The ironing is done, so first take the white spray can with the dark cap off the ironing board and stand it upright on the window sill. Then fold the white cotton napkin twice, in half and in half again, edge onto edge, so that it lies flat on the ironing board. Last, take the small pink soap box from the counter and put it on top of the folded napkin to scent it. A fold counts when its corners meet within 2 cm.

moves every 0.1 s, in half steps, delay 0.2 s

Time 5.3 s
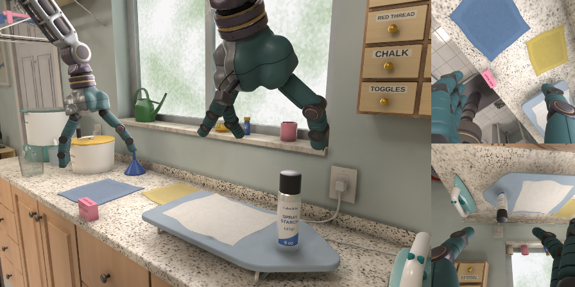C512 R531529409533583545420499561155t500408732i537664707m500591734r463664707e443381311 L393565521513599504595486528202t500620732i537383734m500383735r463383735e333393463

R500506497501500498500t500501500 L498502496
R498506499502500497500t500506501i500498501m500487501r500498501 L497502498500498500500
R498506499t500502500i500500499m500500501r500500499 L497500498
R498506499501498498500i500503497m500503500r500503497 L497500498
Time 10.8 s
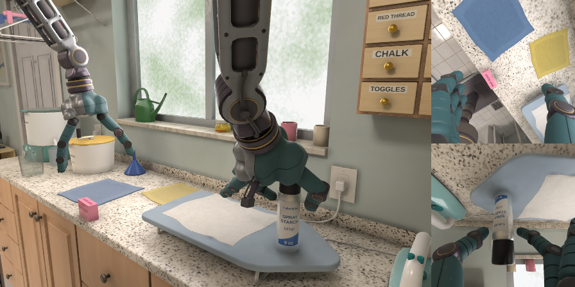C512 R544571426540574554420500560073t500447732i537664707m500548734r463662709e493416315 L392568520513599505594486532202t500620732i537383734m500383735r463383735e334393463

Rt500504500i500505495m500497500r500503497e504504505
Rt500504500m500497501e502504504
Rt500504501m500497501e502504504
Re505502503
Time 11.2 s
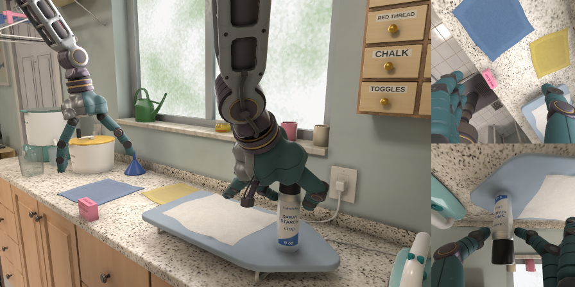C512 R544571426540574554420500560062t500452731i537659711m500542733r463657713e493416315 L392568520513599505594486532202t500620732i537383734m500383735r463383735e335393463

Rt500504500m500495500e505502503
Rt500505500m500495500e505504503
Rt500505500m500501500e502504504
Rt500502499m500497499e502502504
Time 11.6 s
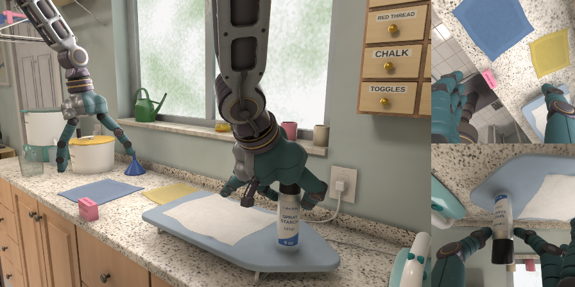C512 R544571426540574554420500559055t500456732i537664706m500539735r463660711e493416315 L392567520513599505594486532202t500620732i537383734m500383735r463383735e335393463

Rt500506498i500495505m500488497r500501499e504504505
Rt500510497i500491508m500480494r500496504e505504503
Rt500512497i500490508m500479494r500491507e505504503
Rt500513497i500490508m500479494r500489508
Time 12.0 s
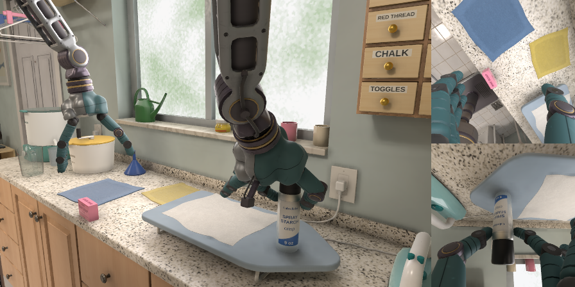C512 R544571426540574554420500560051t500458732i537663707m500538734r463659711e492416315 L392568520513599505594486532202t500620732i537383734m500383735r463383735e334393463

Ri500490507m500480494r500490507
Ri500489507r500489507
Ri500489507r500489507
R498492499i500489507r500489506 Lt500498500i500502500m500502500r500502500
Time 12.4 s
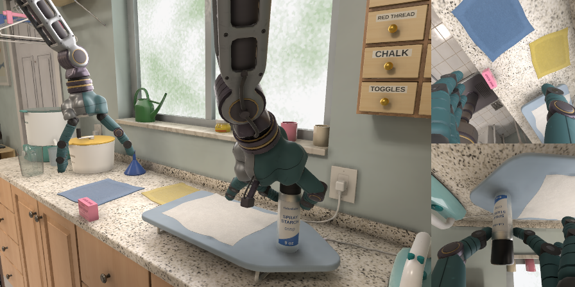C512 R544571426540574554420500560050t500459732i537650718m500536734r463647720e493416315 L392568520513599505594486532202t500620732i537383734m500383735r463383735e334393463

R497472500i500489506r500491505e485482504 Lt500497502i500502501m500502501r500502501
R497446500i500489506r500493504e467462506 Lt500487504i500507502m500507502r500507502
R493420507i500490505r500493503e449442513 Lt500496500i500504500m500504500r500504500
R487408518497500500500i500492504r500496502e441434522 Lt500499498i500503499m500503499
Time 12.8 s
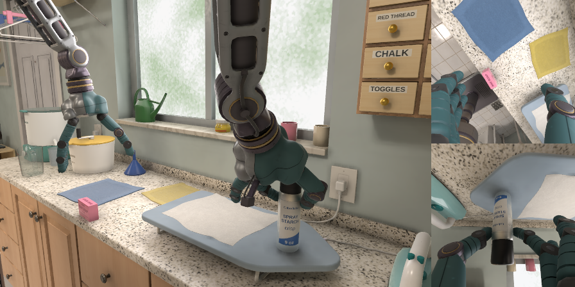C512 R544570426540574554420500560050t500459732i537636727m500536734r463634728e491415315 L392568520513599505594486532202t500618732i537385735m500385735r463385735e334393463

R479412537r500497501e443440536 Lt500502498i500502499m500502499r500502499
R475422553r500496501 Lt500499498i500503499m500503499r500503499
R472434564 Lt500497500i500504500m500504500r500504500
R471444565e470472550 Lt500496500i500504500m500504500r500504500
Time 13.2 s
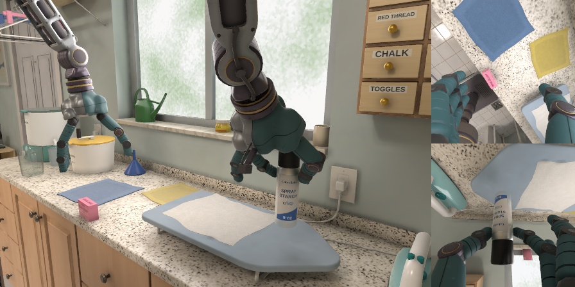C512 R542554429540575553420500560050t500459732i537625732m500536734r463628731e480402318 L391568520513599505594486532194t500613733i537390735m500390735r463390735e335393463

R468450566e475480546 Lt500496500i500504500m500504500r500504500
R469452564 Li500504500m500504500r500504500
R468450566 Lt500497500i500504500m500504500r500504500
R469450564 Lt500497500i500504500m500504500r500504500
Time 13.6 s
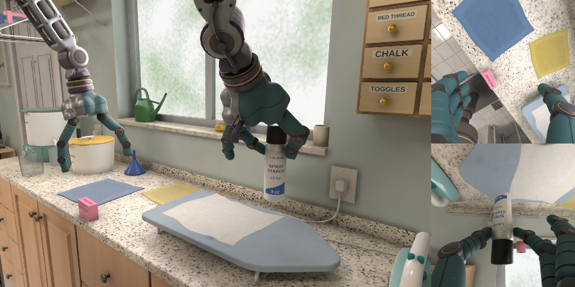C512 R537543443540575553420500560050t500459732i537625732m500536734r463624732e472395327 L392568520513599505594486532184t500609732i537396735m500396735r463396735e335393463

R476460551e487492532 Lt500497500i500504500m500504500r500504500
R483472534e496498519 Lt500497500
R489480522e494496523 Lt500497500
R489478522e482492532 Lt500496500
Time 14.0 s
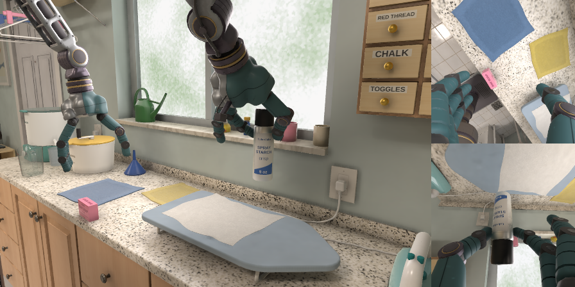C512 R531534456540575553420501560050t500459732i537625732m500536734r463624732e465390335 L391568520513599505594486532175t500605732i537401735m500401735r463401735e334393463

R488478524503500500500e476488537 Lt500493501i500504500m500504500r500504500
R484480526e471488541 Lt500500499i500501500m500501500r500500499
R485478524e469488544 Lt500496500i500502500m500502500r500502500
R485478524e465488546 Lt500482501i500509501m500509501r500509501
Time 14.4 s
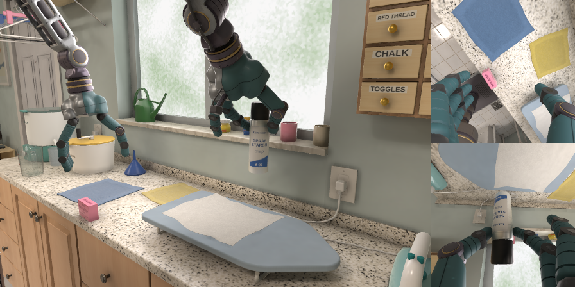C512 R529531461540575553420500560050t500459732i537625732m500536734r463624732e461388340 L391568520513599505594486532168t500600733i537403735m500403735r463403735e334393463

R487478525e463488549 Lt500498500i500502500m500502500r500503500
R487482525e460490553 Lt500492501i500505501m500505501r500505501
R487482525498500499500 Lt500507498i500497499m500497499r500497499
R487482525
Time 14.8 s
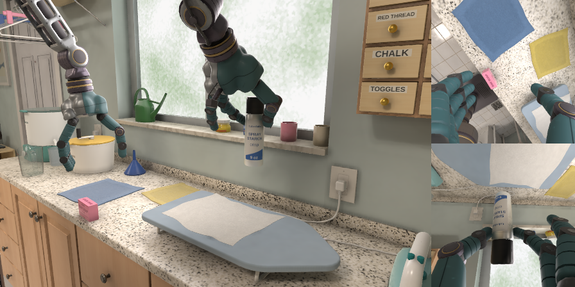C512 R527527467540574554420500560050t500459732i537625732m500536734r463624732e454385348 L391568520513599505594486532152t500590733i537409735m500409735r463409735e334393463

R487480525e446490562
R487480525e436492570 Lt500499500i500502500m500501500r500502500
R481478533 Lt500495500i500502500r500502500
R482476539501500498500e429500580 Lt500498500
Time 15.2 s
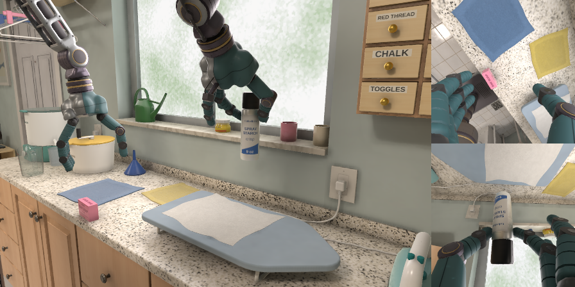C512 R524524473540575554420500559050t500459732i537625732m500536734r463624732e444383357 L391568520513599505594486532161t500596732i537407735m500407735r463407734e334393463

R478476545500498497500e438506571 Lt500496500i500501500m500502500r500502500
R482476543498498499500e446508562 Lt500491502i500504501m500504501r500505501
R475474556498496499500e452514561 Lt500485502i500508501m500507501r500508501
R467470577501494498500e448518571 Lt500504500i500500499m500500499r500499500
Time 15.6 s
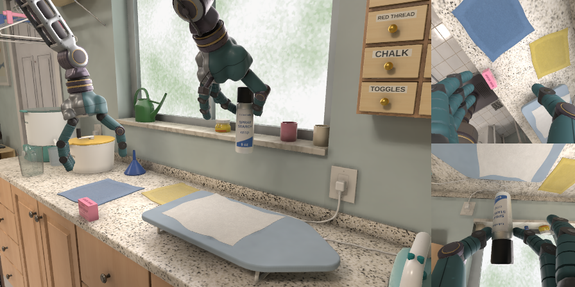C512 R521520481539574554419500558050t500459732i537625732m500536734r463624732e430382370 L391568520513599505594486532156t500592732i537408735m500408735r463409734e334393463

R455472598501492498500e442526582 Li500497499m500498499
R451476607500490497500e449532582
R452482606500488497500e462534574 Lt500504499
R454486603501486498500e475536566
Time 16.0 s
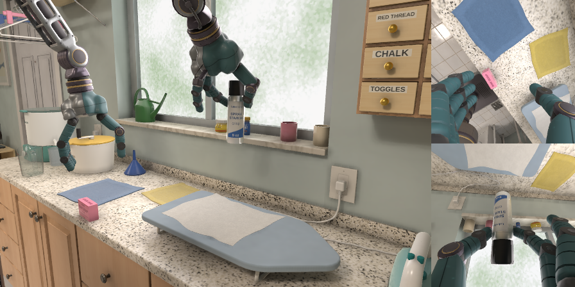C512 R514515496536575556416500555050t500459732i537625732m500536734r463624732e418385383 L391568520513599505594486532150t500590733i537411734m500411735r463411735e334393463

R457488602504486498500e486538561
R456486604504486498500e493538559
R453486604504486498500e497540557
R453486604504484501500e500542556
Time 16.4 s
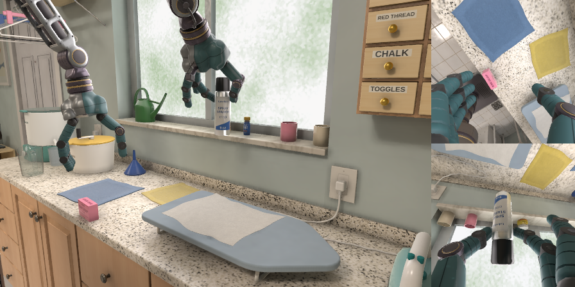C512 R504513519532576557412501547050t500459732i537625732m500536734r463624732e409392398 L391568520513599505594486532155t500593732i537410734m500410734r463410735e334393463

R456488604504484501500e502548556
R459486603506486499500e508548555
R461488604506486499500e510554556
R464490607506486499500e513560561
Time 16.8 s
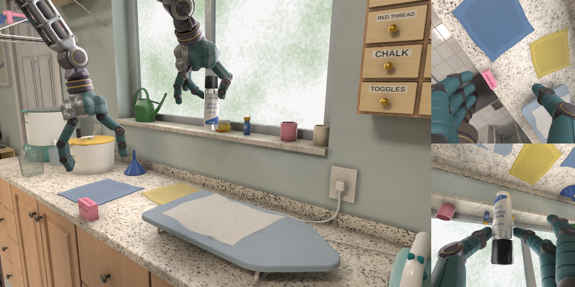C512 R494511541525576560408501538050t500459732i537625732m500536734r463624732e404401410 L391568520513599505594486532155t500593732i537410734m500410734r463410735e334393463

R471494604506490499500e519566563
R480498598506492499500e524568559
R487500594e528574557
R495502590507496500500e533582558
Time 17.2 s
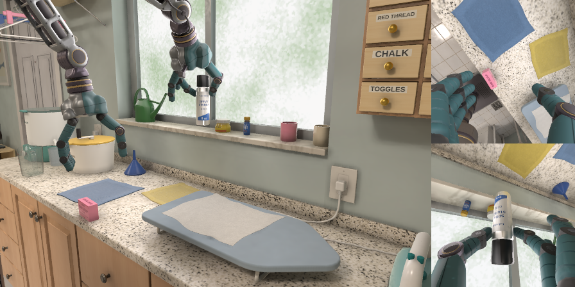C512 R486511564521576561405501530050t500459732i537625732m500536734r463624732e403414423 L391568520513599505594486532155t500593732i537410734m500410734r463410735e334393463

R498504589e538590557
R503506590e548600556
R503508586e557604550
R506510575e566606542
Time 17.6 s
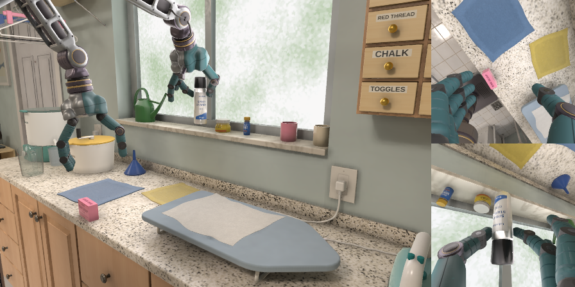C512 R483513583519576562404501528050t500459732i537625732m500536734r463624732e407431435 L391568520513599505594486532155t500593732i537410734m500410734r463410735e334393463

R506512558e564596531
R506514536e552572520
R506516519e535546513
R507518507e521530508
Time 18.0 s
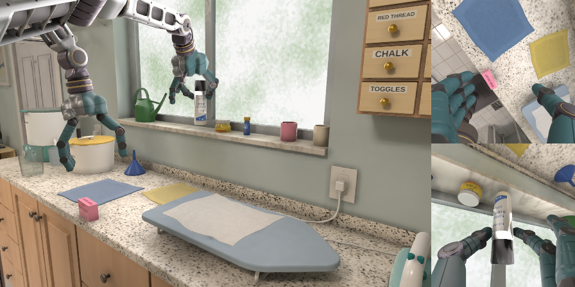C512 R482516598519577561404501528050t500459732i537625732m500536734r463624732e418452444 L391568520513599505594486532155t500593732i537410734m500410734r463410735e334393463

R506518502e516524509
R505520496e510520507
R505518493e508516506
R503508492e508516506
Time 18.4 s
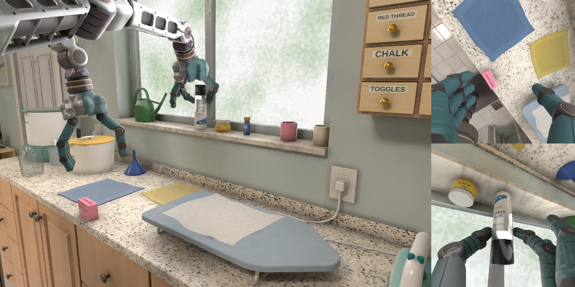C512 R482522603519575563404501528050t500459732i537625732m500536734r463624732e421458445 L391568520513599505594486532155t500593732i537410734m500410734r463410735e334393463

L500496497500498500500
hold
hold
hold
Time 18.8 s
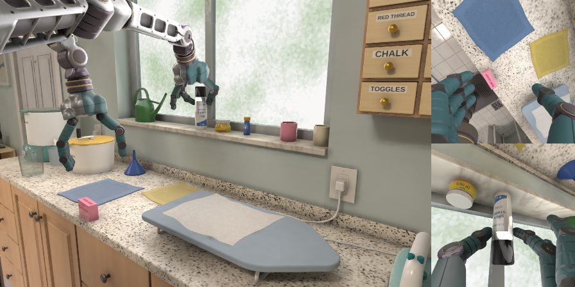C512 R482523604519574564404500527049t500459732i537625732m500536734r463624732e420457445 L391568520513599505593486533155t500593732i537410734m500410734r463410735e335393463

hold
L503496495
hold
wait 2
R503508492499498502500t500507498m500489497
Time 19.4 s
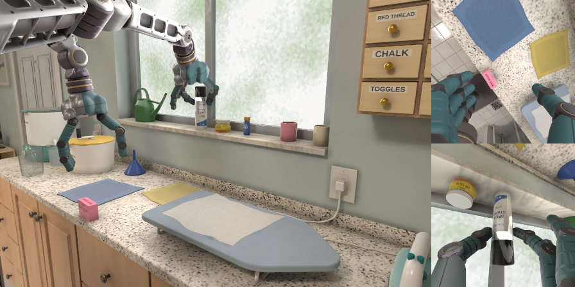C512 R482523604519574564404500527049t500459732i537625732m500536734r463624732e420457445 L391568520513599505593486533155t500593732i537410734m500410734r463410735e335393463

Rt500501500m500499500
Rt500499500m500501500
Rt500498500m500501500
Rt500498500m500501500
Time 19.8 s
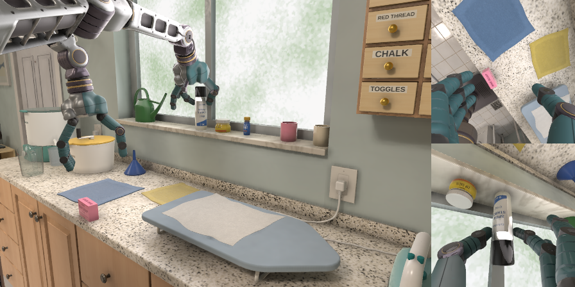C512 R482523604518574564404500527051t500458732i537625732m500537734r463624732e420457445 L391568520513599505593486533155t500593732i537410734m500410734r463410735e335393463

Rt500497500m500502500
Rt500492500i500515492m500509500r500515493
Rt500491500i500525486m500512500r500527485
Ri500526484m500509500r500526485
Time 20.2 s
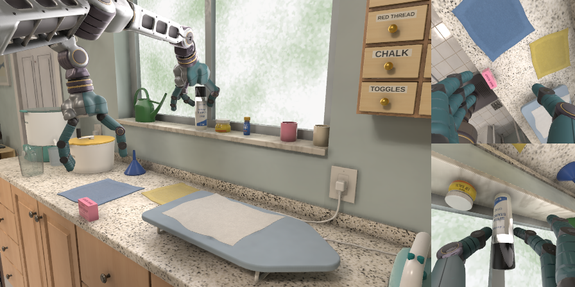C512 R483525604518575564404500527056t500456732i537625732m500540734r463624732e421458445 L391568520513599505593486533155t500593732i537410734m500410734r463410735e335393463

Ri500521486m500504500r500521486
Ri500515489r500514489
Ri500509492r500509492
R499490484r500505495
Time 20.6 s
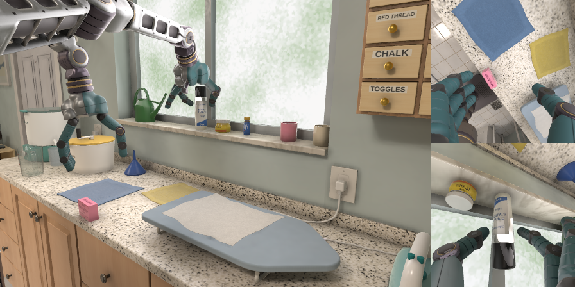C512 R483525603518575564404500527075t500448732i537654715m500551734r463655715e421458445 L391568520513599505593486533155t500593732i537410734m500410734r463410735e335393463

R493478465i500503497r500506494
R485464445
R476452429r500504496
R478452421r500504496e445418466
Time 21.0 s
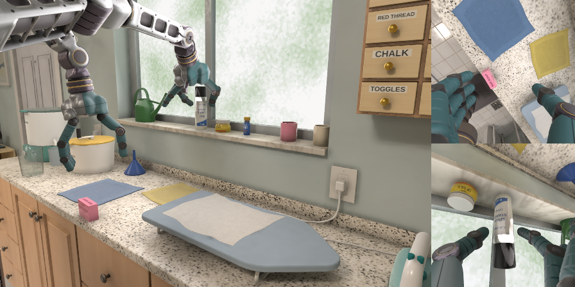C512 R483524601518574564404500526075t500447732i537663707m500551734r463659712e417452444 L392568520513599505593486533155t500593732i537410734m500410734r463410735e335393463

R479452422r500504496e454428465
R482458431r500504496
R486466446r500504496
R492476463r500509492
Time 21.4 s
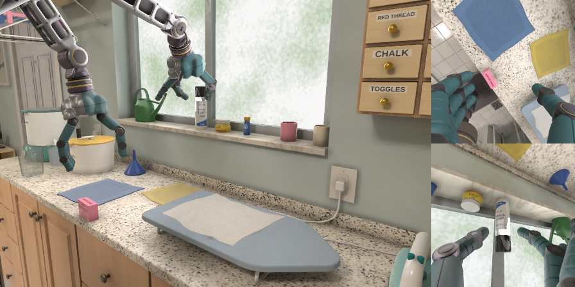C512 R478515587518573566403500526075t500447732i537664706m500551734r463656713e405430435 L391568520513599505593486533155t500593732i537410734m500410734r463410735e335393463

hold
R500494493r500509492
Rr500506494 L500496497
R502496497r500505495
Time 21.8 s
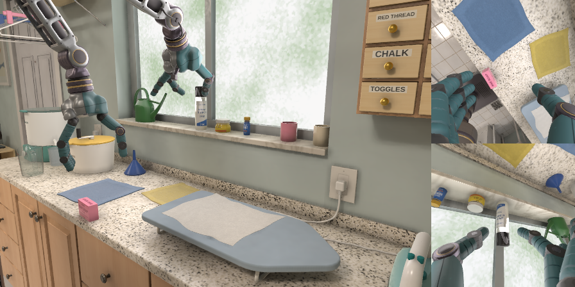C512 R476511579518574565404500526075t500447732i537664706m500551734r463659711e402422429 L392568520513599505593486533155t500593732i537410734m500410734r463410735e335393463

Rr500506495
Rr500504496
R502492494r500504496
Rr500501499
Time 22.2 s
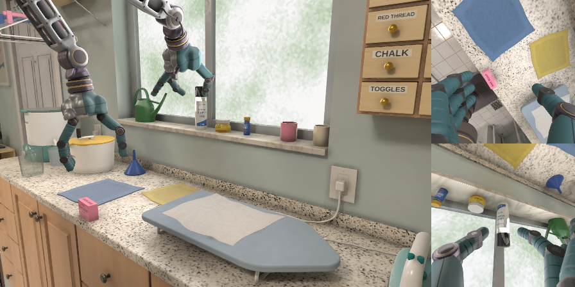C512 R476511579518575564404500527075t500447732i537664706m500551734r463661710e402423430 L391568520513599505593486533155t500593732i537410734m500410734r463410735e335393463

R502494494
hold
hold
Rt500499500
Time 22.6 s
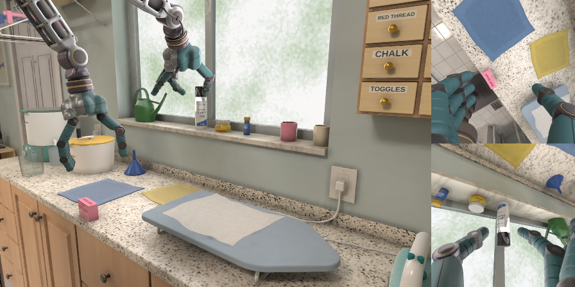C512 R476511579518575564404500527075t500447732i537664706m500551734r463665706e402422430 L391568520513599505593486533155t500593732i537410734m500410734r463410735e335393463

Rt500493502i500496504m500507502r500495504
Rt500474506i500482514m500524505r500482514
Rt500456505i500466522m500548503r500466522
Rt500447499i500467520m500551498r500461522
Rt500461496i500471514m500533496r500471514
Rt500477495m500520496
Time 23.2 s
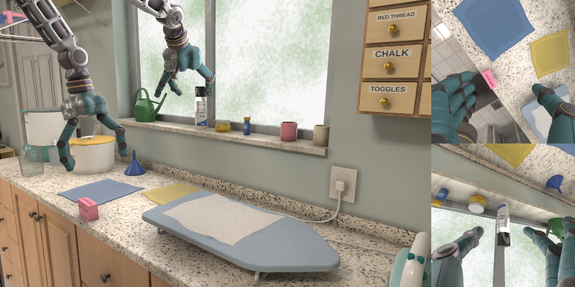C512 R476511579518575564404500527126t500423738i537645721m500577740r463646721e402422430 L391568520513599505593486533155t500593732i537410734m500410734r463410735e335393463

Rt500486496
hold
Rt500499498i500496500m500498499r500496500
R502504480498498499500
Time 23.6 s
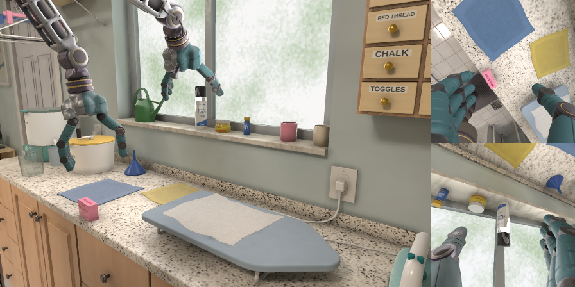C512 R476511579518575564404500527202t500385734i537617734m500615735r463617734e402422430 L391568520513599505593486533155t500593732i537410734m500410734r463410735e335393463

R506514457495492497500t500501500i500500499m500500499r500499500
R512526430492486494500t500504500i500497500m500497500r500497500
R519532411489482492500t500503501i500498501m500498501r500498501e521468473
R521540397486480492500t500500499i500499500m500499500r500499500
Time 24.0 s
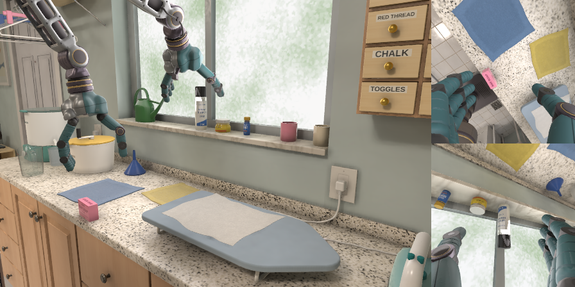C512 R476513575517575563403502524202t500383732i537614735m500614734r463614734e402420428 L391568520513599505593486533155t500593732i537410734m500410734r463410735e335393463

R519544396483480493500t500503500i500496500m500495500r500496500
R521544395483480493500
R519546393483480493500t500505500i500495500m500495500r500495500e532478476
R519546393482480495500t500509500i500496500m500496500r500496500e529482479
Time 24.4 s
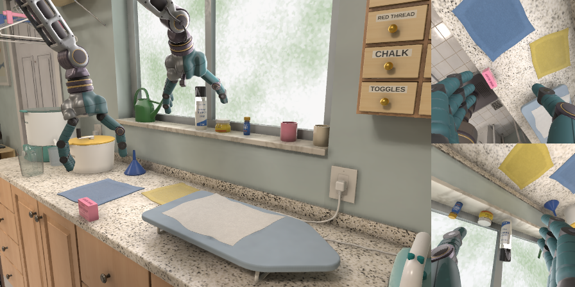C512 R480521556514579559401510510196t500386732i537611735m500610735r463611735e408410419 L391568520513599505593486533155t500593732i537410734m500410734r463410735e335393463

R519546393482480495500t500509500i500495500m500496500r500495500e544480472
R521544395482480495500t500508500m500496500e567476461
R523544394483480493500t500506500i500496500m500495500r500496500e580478453
R523544394483480493500t500506499i500496499r500496499e581482452 L518498485500498500500
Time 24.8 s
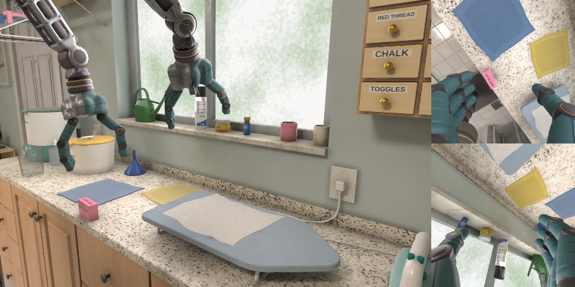C512 R484531535511584553402516494179t500396733i537604735m500603735r463604735e415403411 L391568520513599505593486533155t500593732i537410734m500410734r463410735e335393463

R519544393483478493500t500505499i500496499m500495499r500496499e577488454 L537500472500492500500
R519544393482478495500t500505500i500496500m500496500r500496500e573492456 L566504456501488498500
R521546395482480495500t500500499i500494500m500495500r500494500e570498456 L584508444501484498500
R521546395483480493500t500504500m500495500e567502457 L595510435503480500500
